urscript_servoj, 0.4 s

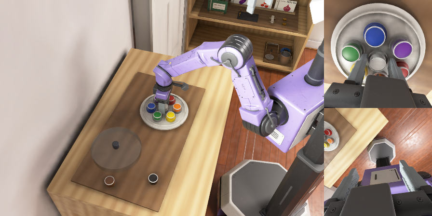R joints 168 -7 45 51 64 -157 112, 359 6 450, 0 0 -100, 0 -100 0, 94. L joints 158 9 -20 110 14 -54 30, 449 395 46, 0 0 -100, 59 -80 0, 50. Torso joints 595. Base. Camera -292 965 1096, 53 -40 -75, -60 -80 0
servoj([2.9322, -0.1173, 0.7917, 0.8827, 1.1116, -2.7432, 1.9499]) # right
rq_move(0) # right
servoj([2.7534, 0.1540, -0.3421, 1.9143, 0.2406, -0.9465, 0.5196]) # left
rq_move(121) # left
set_torso([0.595])
set_base([0.000, 0.000, 0.0000])

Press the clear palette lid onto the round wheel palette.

servoj([2.9342, -0.1158, 0.7920, 0.8857, 1.1095, -2.7405, 1.9478]) # right
servoj([2.8024, 0.1423, -0.3519, 1.9033, 0.2574, -1.0182, 0.5393]) # left
set_base([0.000, 0.000, -0.0003])
